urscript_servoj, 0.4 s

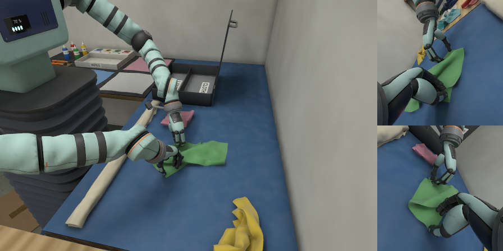R joints 41 30 -60 73 77 -43 -11, 480 -70 13, 2 2 -100, 50 87 3, 32, tips 12 17 104, 18 61 105, 4 62 105. L joints 40 31 -64 80 57 -40 17, 466 55 12, 3 -4 -100, -64 76 -5, 0, tips 13 -35 103, 17 -46 104, 3 -48 104. Torso joints 356. Base. Camera 662 -528 527, -21 79 -58, 97 25 0
servoj([0.7241, 0.5296, -1.0451, 1.2752, 1.3444, -0.7532, -0.1937]) # right
rq_move(153) # right
set_thumb([0.012, 0.017, 0.104]) # right
set_index([0.018, 0.061, 0.105]) # right
set_middle([0.004, 0.062, 0.105]) # right
servoj([0.7050, 0.5411, -1.1147, 1.3929, 0.9865, -0.7058, 0.2945]) # left
rq_move(255) # left
set_thumb([0.013, -0.035, 0.103]) # left
set_index([0.017, -0.046, 0.104]) # left
set_middle([0.003, -0.048, 0.104]) # left
set_torso([0.356])
set_base([0.000, 0.000, 0.0000])

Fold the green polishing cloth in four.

servoj([0.7217, 0.5273, -1.0447, 1.2714, 1.3455, -0.7476, -0.2002]) # right
rq_move(217) # right
set_thumb([0.014, 0.031, 0.101]) # right
set_index([0.017, 0.052, 0.103]) # right
set_middle([0.004, 0.057, 0.104]) # right
servoj([0.7056, 0.5408, -1.1149, 1.3916, 0.9877, -0.7049, 0.2934]) # left
set_thumb([0.014, -0.043, 0.100]) # left
set_index([0.017, -0.041, 0.102]) # left
set_middle([0.003, -0.045, 0.103]) # left
set_base([0.000, 0.000, 0.0001])
